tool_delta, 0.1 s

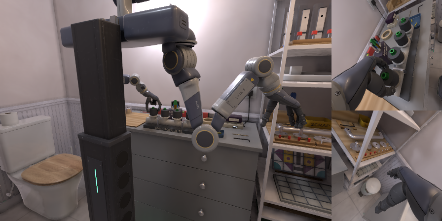R 424 200 603, -1 100 0, 100 1 2, 96, tips 15 -12 123, 21 106 124, 4 106 125, -13 107 122, -28 104 102. L -87 269 1121, 0 100 -1, -93 -1 -36, 59, tips 15 -10 124, 23 -84 125, 6 -83 125, -10 -40 66, -22 -39 59. Base. Camera 388, 0 24 97, 100 1 0

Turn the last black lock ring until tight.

R500500500 L499499499501500456501t500500500i500499500m500500500r500500500l500500500 B500500500
